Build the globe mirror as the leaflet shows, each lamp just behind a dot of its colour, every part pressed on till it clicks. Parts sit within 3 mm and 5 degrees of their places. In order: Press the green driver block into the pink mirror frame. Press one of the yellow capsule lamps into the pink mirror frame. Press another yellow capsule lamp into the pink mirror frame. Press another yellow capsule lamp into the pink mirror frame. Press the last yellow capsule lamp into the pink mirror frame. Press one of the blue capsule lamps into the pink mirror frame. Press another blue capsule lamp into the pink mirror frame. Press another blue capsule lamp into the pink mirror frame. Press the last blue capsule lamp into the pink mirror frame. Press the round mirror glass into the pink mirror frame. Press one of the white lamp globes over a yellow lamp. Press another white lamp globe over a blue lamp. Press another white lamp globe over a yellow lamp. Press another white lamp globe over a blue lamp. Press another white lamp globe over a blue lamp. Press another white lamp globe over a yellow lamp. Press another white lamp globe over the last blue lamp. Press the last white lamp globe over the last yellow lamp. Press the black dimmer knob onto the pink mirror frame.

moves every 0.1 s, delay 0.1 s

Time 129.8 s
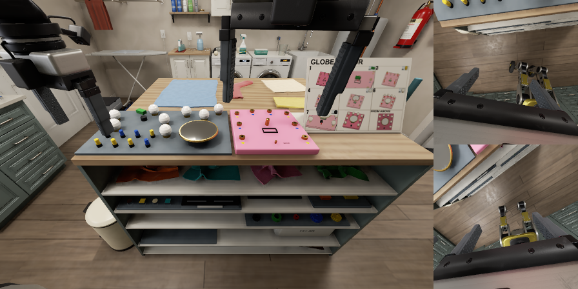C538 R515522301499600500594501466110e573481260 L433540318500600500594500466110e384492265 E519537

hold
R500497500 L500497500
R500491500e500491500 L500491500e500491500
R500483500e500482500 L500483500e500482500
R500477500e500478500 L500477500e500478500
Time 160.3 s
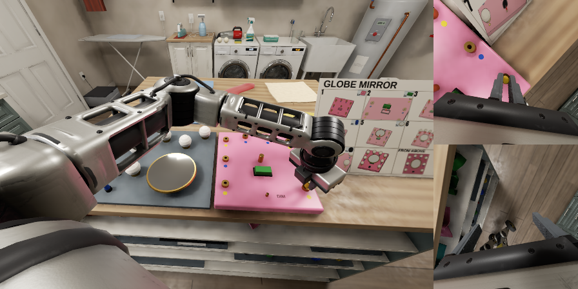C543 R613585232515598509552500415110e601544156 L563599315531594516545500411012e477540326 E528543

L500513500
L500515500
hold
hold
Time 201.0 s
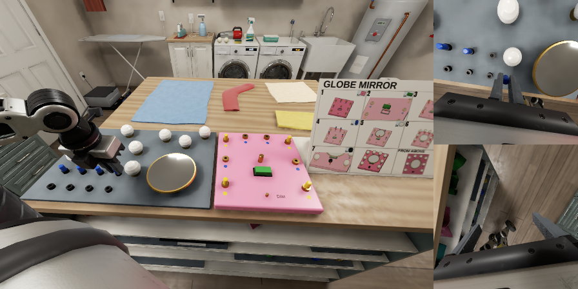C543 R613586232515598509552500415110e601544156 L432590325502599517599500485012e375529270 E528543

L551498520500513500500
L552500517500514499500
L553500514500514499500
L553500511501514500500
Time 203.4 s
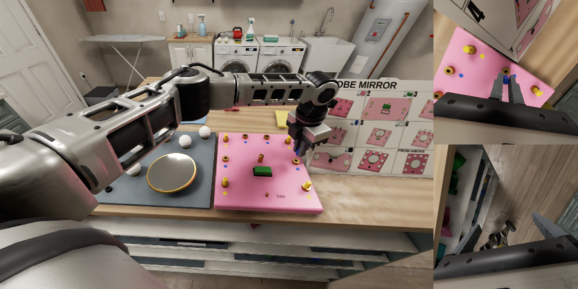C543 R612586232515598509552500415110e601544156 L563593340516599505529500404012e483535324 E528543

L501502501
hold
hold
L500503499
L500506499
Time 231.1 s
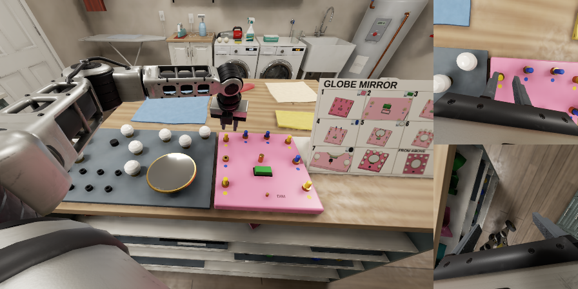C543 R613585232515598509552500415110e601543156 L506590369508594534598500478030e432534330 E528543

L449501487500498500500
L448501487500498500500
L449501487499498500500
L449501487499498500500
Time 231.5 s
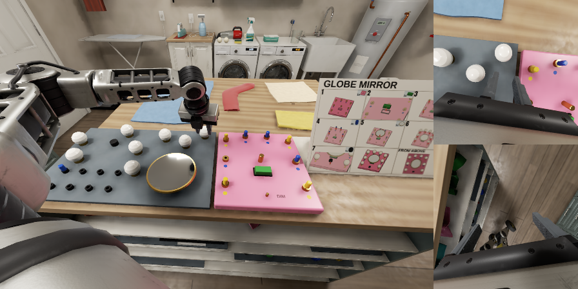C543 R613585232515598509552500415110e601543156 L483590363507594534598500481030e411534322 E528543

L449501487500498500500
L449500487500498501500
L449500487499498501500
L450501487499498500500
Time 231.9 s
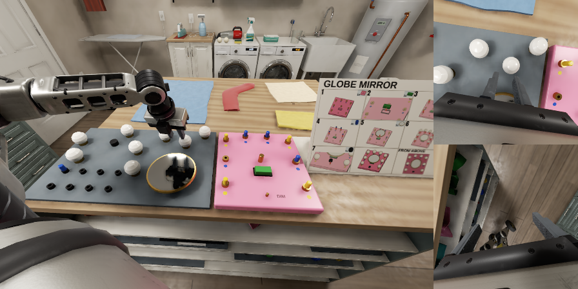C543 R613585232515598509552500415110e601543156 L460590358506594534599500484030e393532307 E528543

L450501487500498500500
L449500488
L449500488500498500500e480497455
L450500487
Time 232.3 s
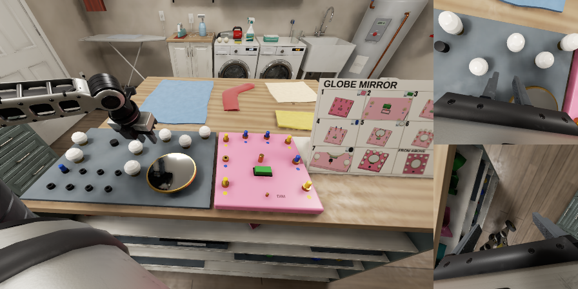C543 R613585232515598509552500415110e601543156 L435590352505594534599500487030e378529282 E528543

L450500487500498500500
L449500487499498501500
L449500487499498501500
L449500488500498500500e498499465
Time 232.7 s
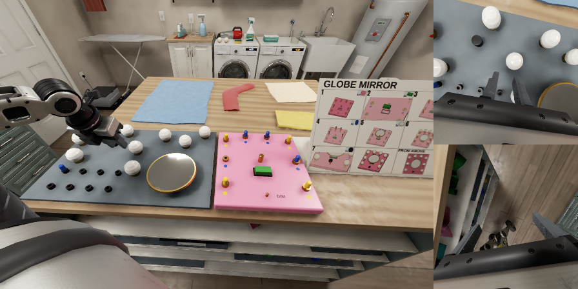C543 R613586232515598509552500415110e601543156 L415590347504594534599500489030e374527268 E528543

L449500488500498500500e499501466
L450501487500498500500
L450502487500498501500
L451504488500498501500
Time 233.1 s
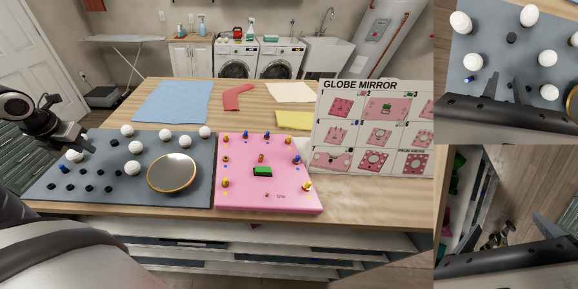C543 R613586232515598509552500415110e601543156 L392590341503594534600499492030e374527253 E528543

L457508489
L466511491e501506491
L479512495e500508497
L490512498
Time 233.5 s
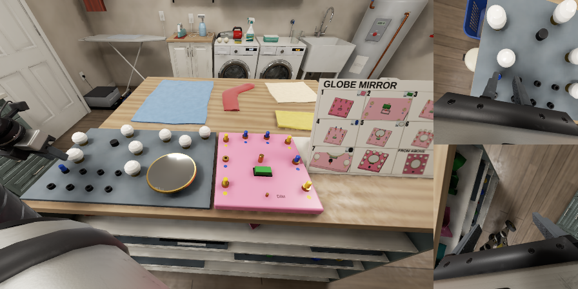C543 R613586232515598509552500415110e601543156 L372594336502594534600500494030e375529247 E528543

L497508499
hold
hold
hold
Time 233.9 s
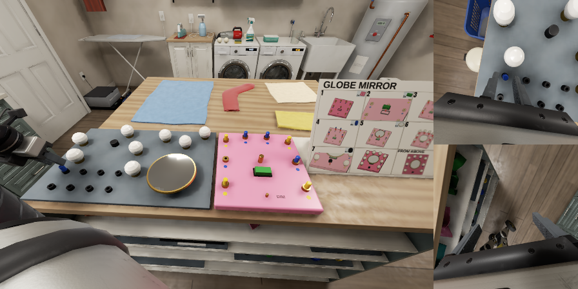C543 R612586232515598509552500415110e601543156 L371597336502594534600500494030e375530247 E528543

L500505501
L500511501
L500514501
L500514501
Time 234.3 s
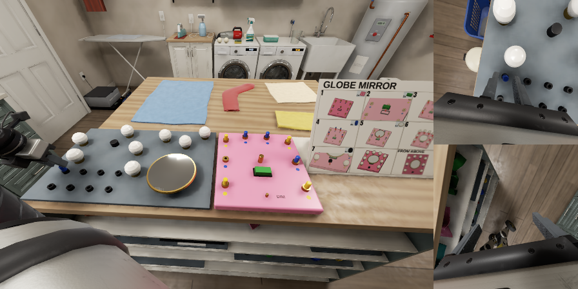C543 R613586232515598509552500415110e601543156 L371601336502594534600500494030e374530248 E528543

L501511501
L500506500
L500503499
hold
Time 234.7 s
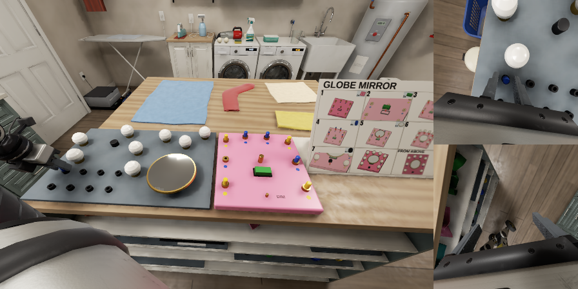C543 R613586232515598509552500415110e601543156 L371604336502594534600500494030e374531249 E528543

hold
L500500500500500500469
hold
hold
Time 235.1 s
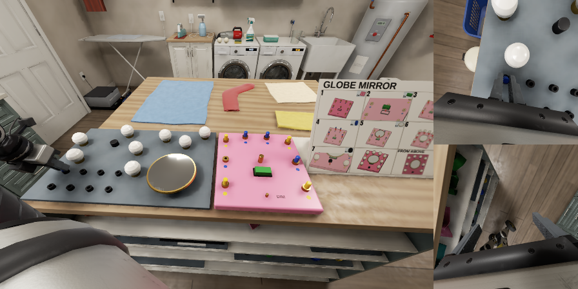C543 R613586232515598509552500415110e601543156 L371605336502594534600500494012e374531249 E528543

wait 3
L500490500
L503480501
L516474501
L530472502
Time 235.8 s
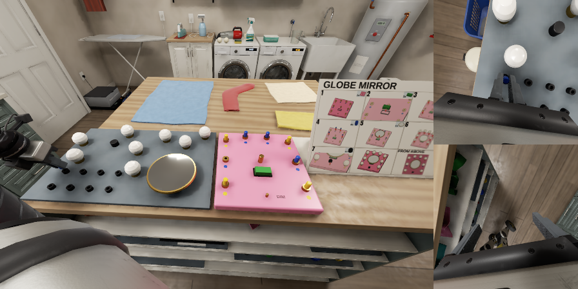C543 R613586232515598509552500415110e601543156 L372599336502594534600500494012e375529248 E528543

L540478503e500496500
L548486503
L551492504
L552497504
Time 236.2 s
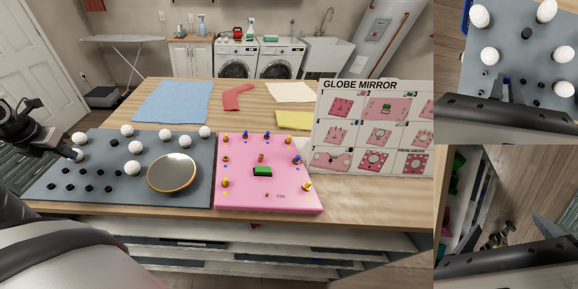C543 R613586232515598509552500415110e601543156 L388590337501594534600501494012e374526248 E528543

L553499504e498502523
L552500504e499505529
L552500504e500504534
Re500501500 L552500504e502503540
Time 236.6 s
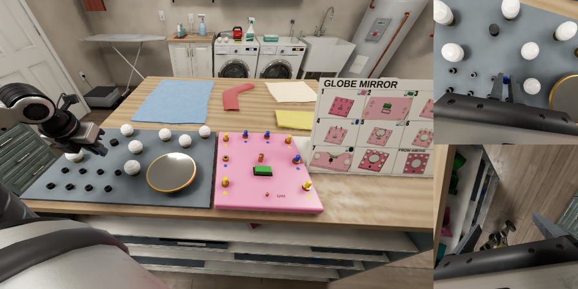C543 R613585232515598509552500415110e601543156 L412589339501594534600501494012e374526259 E528543

L552500504e506505544
L552500503
L552500503
L552501504
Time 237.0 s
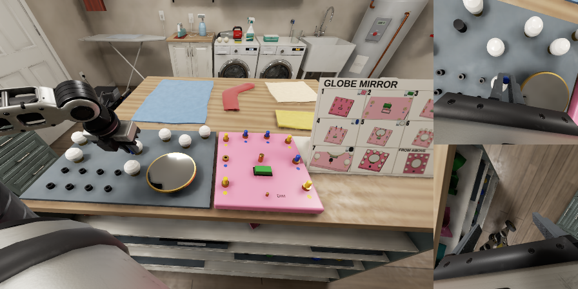C543 R613585232515598509552500415110e601543156 L438589340502594534600501494012e379529284 E528543

L553500504
L552500503
L552500503e537505550
L552500504e541503546
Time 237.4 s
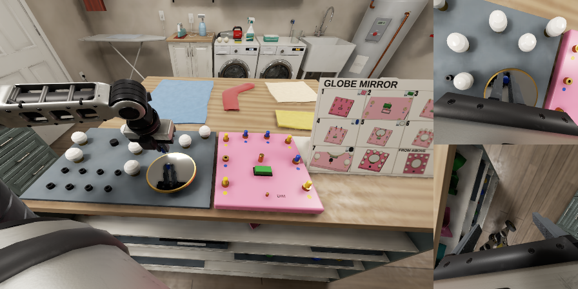C543 R612585232515598509552500415110e601543156 L458589341502594534600500494012e388532302 E528543

L552500504e544503541
L552500503
L552500504
L551502503
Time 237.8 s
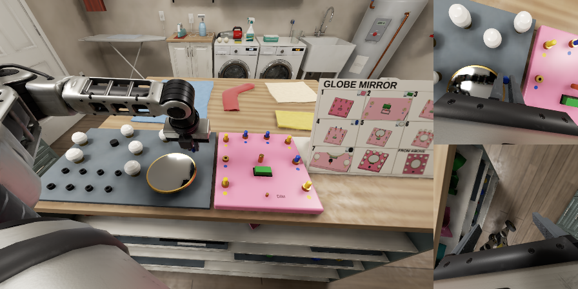C543 R612586232515598509552500415110e601544156 L485589343502594534600500494012e415534324 E528543

L545504503
L536506502
L523509501
L512510501e512501503
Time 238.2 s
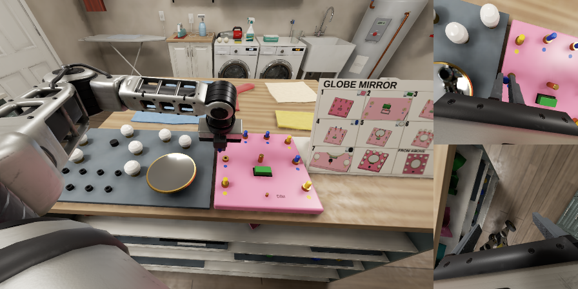C543 R612586232515598509552500415110e601544156 L503592344501594534600501494012e431537330 E528543

L504507501
hold
hold
hold
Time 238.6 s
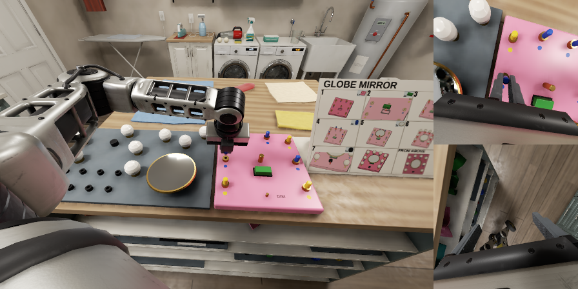C543 R613586232515598509552500415110e601544156 L505594344502594534600500494012e432537330 E528543

L500503499
L500505499
L500506499
L500506500
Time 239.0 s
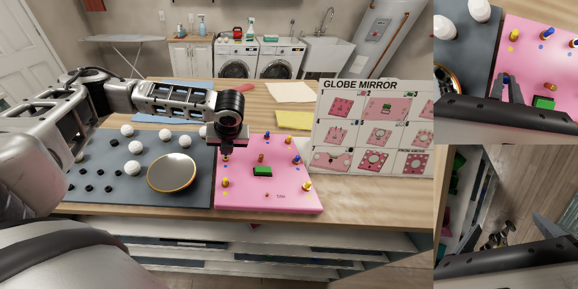C543 R613586232515598509552500415110e601544156 L505595344502594534600500494012e432537330 E528543

L500504500
L500503500
L500503500
L500503500
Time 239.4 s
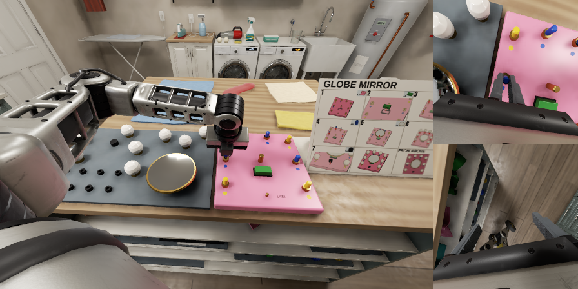C543 R613586232515598509552500415110e601544156 L505597344502594534600500494012e432538330 E528543

L500503500
L500503500
hold
hold
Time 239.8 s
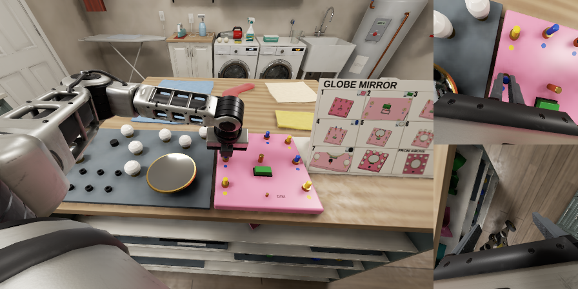C543 R612586232515598509552500415110e601544156 L505599344502594534600500494012e432539330 E528543

hold
L500504500
L500508500
L500509500
L500510499
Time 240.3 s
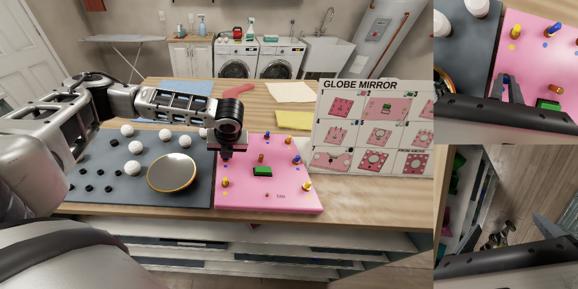C543 R613586232515598509552500415110e601544156 L505600344502594535600500494012e432540330 E528543

L500512499
L500514499
hold
hold
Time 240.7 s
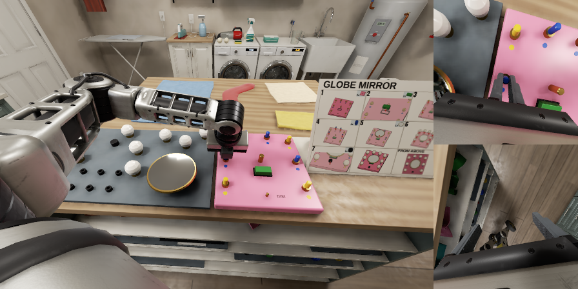C543 R613586232515598509552500415110e601544157 L505600345502593536600500494012e433540330 E528543

hold
L500507499
L500501499
L500500499
L500500499499500500512
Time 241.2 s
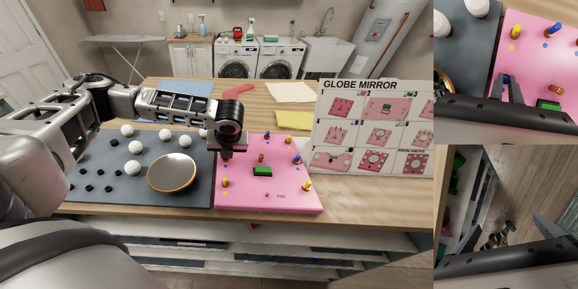C543 R612586232515598509552500415110e601544156 L505600344502594535600500494012e432540330 E528543

hold
hold
hold
L500498500
L500493500
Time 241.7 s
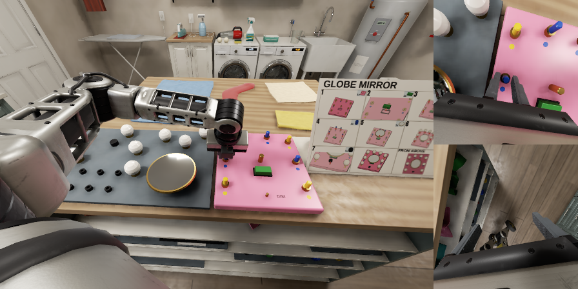C543 R613585232515598509552500415110e601544156 L505600344502594534600500494024e432540330 E528543

L500487500
L500482501
L500480500
L500483500
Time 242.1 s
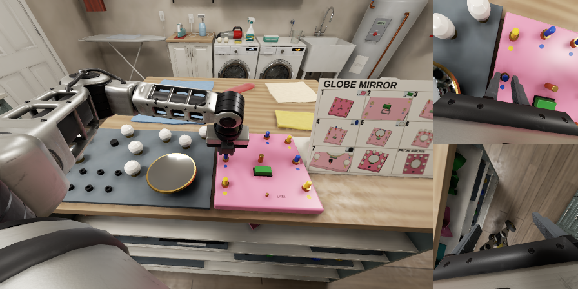C543 R613586232515598509552500415110e601544156 L505595344502594534600500494024e432538330 E528543

L500489500
L500495500
hold
hold
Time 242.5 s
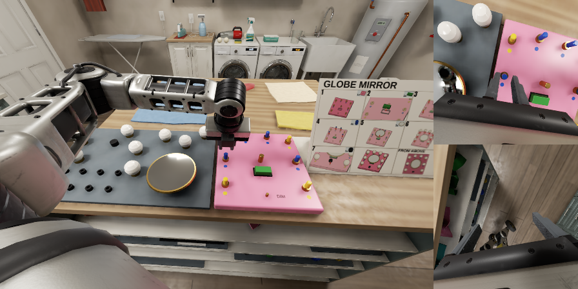C543 R613586232515598509552500415110e601544156 L505590344502594534600500494024e432536330 E528543

B500500501
B500500510
B500500527
R500500501 B500500544
L498500501 B500500555
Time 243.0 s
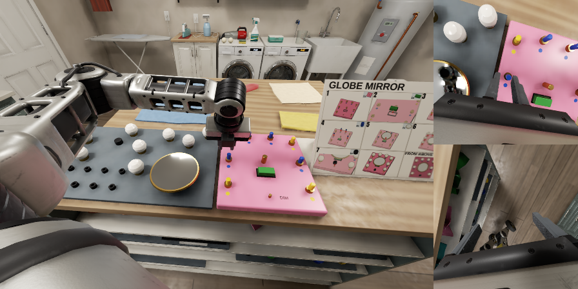C543 R612586232515598509552500415110e601544156 L505590344502594534600500494024e431536330 E528543

R499500501 B500500558
B500500555
R500500500 B500500545
B500500529
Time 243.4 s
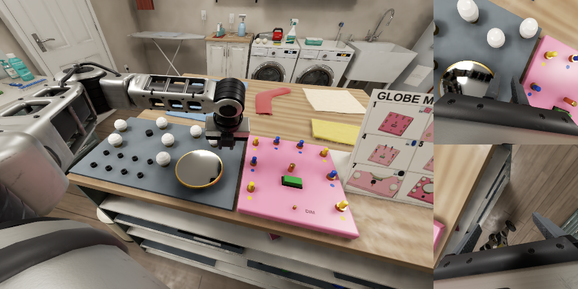C543 R612586233515598509552500415110e601543156 L504589344502594534600500494024e431536330 E528543

L501500499
R501500498 L502500499
hold
hold
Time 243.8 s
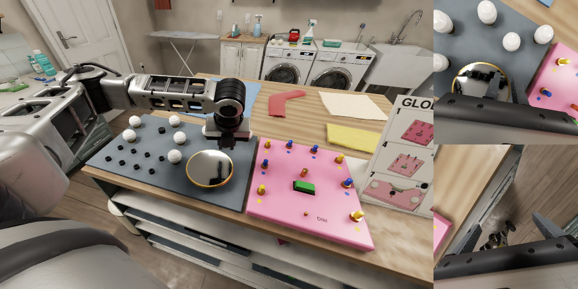C543 R613586232515598509552500415110e601543156 L505589344502594534600500494024e432536330 E528543

hold
R495501509500500500460 L492501501500504500476
R490501520500500500460 L485502503500508500500
R484501532500499499460 L480503504500512500500
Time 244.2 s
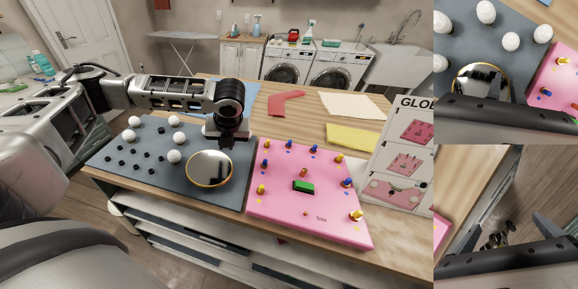C543 R612586234515598509552500415108e602542158 L503590344503594534600500491004e430536330 E528543

R479502541501498499460 L479503504500515500500
R475502545501497499460 L479503504500516500500
R472502545501496498461 L478502503500517500500
R468503543502496498500 L478502503500517500500
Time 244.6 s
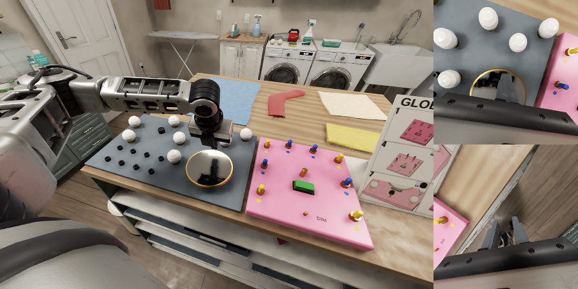C543 R602587253517598510555499417014e617525183 L493591346511594532595500467000e413536323 E528543

R464503541502497499500 L479502503500516500500
R462503539502497499500 L479503504500516500500
R460503537502496498500 L478503504500516500500
R458502534502496498500 L478503503500516500500
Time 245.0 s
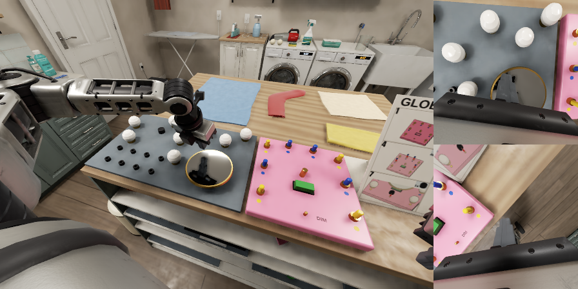C543 R586588271519597513560499420000e619516213 L484592348519594529583500445000e401535316 E528543

R456502532502497499500 L479504503500514500500
R456503531502497499500e478493559 L483505503500508500500
R455503530502496499500e472493556 L488506502500503500500
R454503528502496499500 L493504501
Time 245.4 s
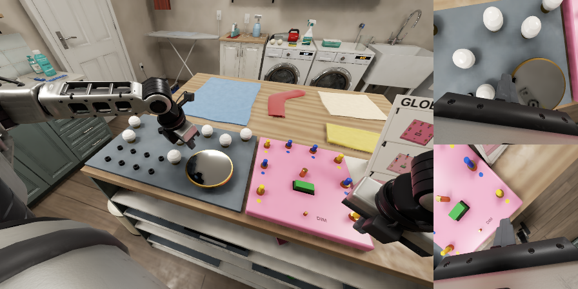C543 R566590286521596516564499423000e609513240 L475594349523594525573500432000e395534310 E528543

R454503527502496498500
R453503526502496498500 L500500500
R453503526502497499500
R453503525502497499500
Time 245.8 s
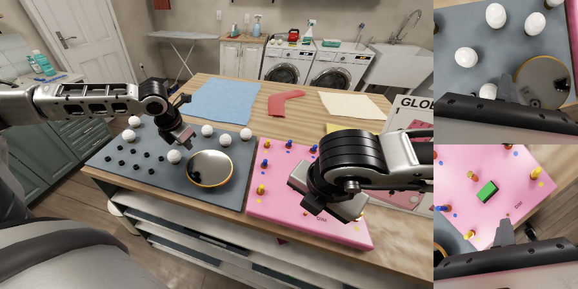C543 R548591296522596519567499426000e597514256 L474595349524594525573500431000e395534309 E528543

R452503524502496499500
R452503524502496499500
R453503524502497499500
R458503521502497499500
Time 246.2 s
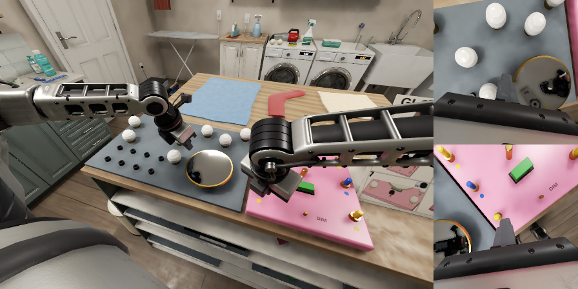C543 R527592307523595522571499430000e578517271 L474595349523594525573500431000e395534309 E528543

R465503517
R476504513
R486505508
R494504503
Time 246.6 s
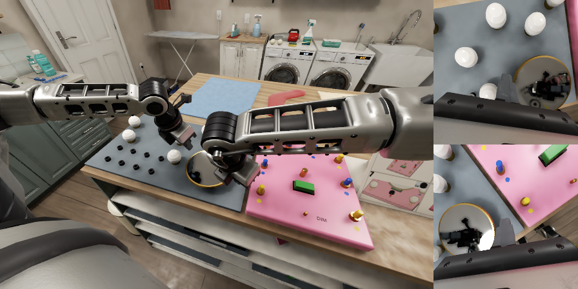C543 R511594315524594524573499431000e562520277 L474595349523594525573500431000e395534309 E528543

hold
hold
hold
hold
R500505501 L500505500
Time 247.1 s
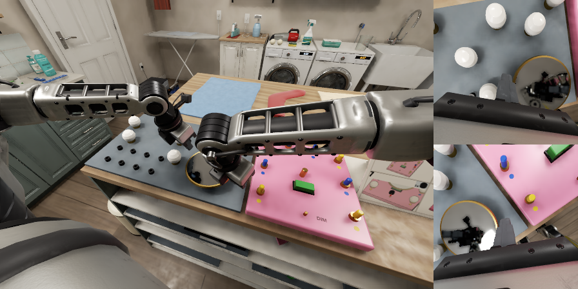C543 R509595316523594525573500431000e560521277 L474595349523594525573500431000e395534309 E528543

R500510501 L500511500
R500514500 L500515501
R500515500 L500515501
R499512501 L501512498
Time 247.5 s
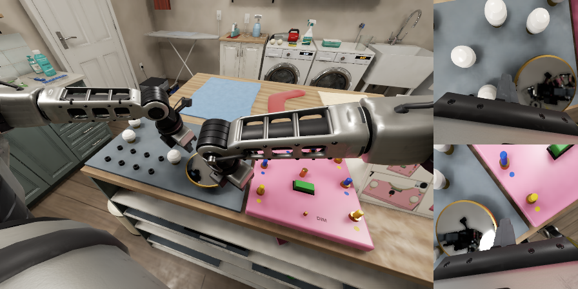C543 R509598316523594525573500431000e560523277 L474599349523594525573500432000e395535310 E528543

R497508502 L503507497
R495504503 L504504496
R494501505 L505502495
R494500506 L506500495
